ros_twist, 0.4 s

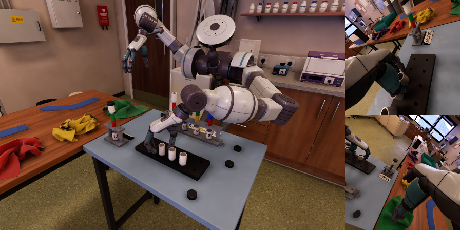R 658 -218 1151, 0 0 -100, 100 0 0, 119, tips 21 -14 152, 30 130 154, 6 130 155. L 898 140 909, 0 0 -100, -71 71 0, 43, tips 22 -26 153, 34 -89 155, 9 -90 154. Camera 1387 544 1374, -73 -52 -45, -59 81 1

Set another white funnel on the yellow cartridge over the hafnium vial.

right_twist: {linear: {x: 0.000, y: 0.000, z: 0.000}, angular: {x: 0.00, y: 0.00, z: 0.00}}
right_gripper: {position: 0.119}
right_thumb: {thumb_x: 0.000, thumb_y: 0.000, thumb_z: 0.000}
right_index: {index_x: 0.000, index_y: 0.000, index_z: 0.000}
right_middle: {middle_x: 0.000, middle_y: 0.000, middle_z: 0.000}
left_twist: {linear: {x: 0.001, y: 0.000, z: -0.006}, angular: {x: 0.00, y: 0.00, z: 0.02}}
left_gripper: {position: 0.027}
left_thumb: {thumb_x: 0.000, thumb_y: -0.014, thumb_z: 0.000}
left_index: {index_x: 0.000, index_y: 0.021, index_z: 0.000}
left_middle: {middle_x: 0.000, middle_y: 0.018, middle_z: 0.000}
